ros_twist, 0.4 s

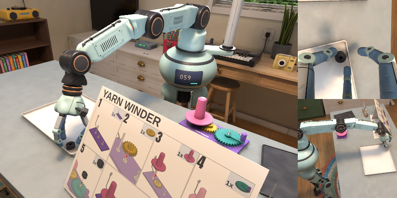R 670 -416 50, 33 -7 -94, 27 -95 17, 51, tips 0 -33 146, 29 17 147, -29 16 147. Base. Camera 1210 -110 515, -88 -8 -47, -11 99 4

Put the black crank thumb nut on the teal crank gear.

twist: {linear: {x: -0.002, y: 0.002, z: -0.050}, angular: {x: 0.00, y: -0.01, z: 0.02}}
gripper: {position: 0.051}
thumb: {thumb_x: 0.000, thumb_y: 0.000, thumb_z: 0.000}
index: {index_x: 0.000, index_y: 0.000, index_z: 0.000}
middle: {middle_x: 0.000, middle_y: 0.000, middle_z: 0.000}
cmd_vel: {linear: {x: 0.000, y: 0.000}, angular: {z: 0.000}}
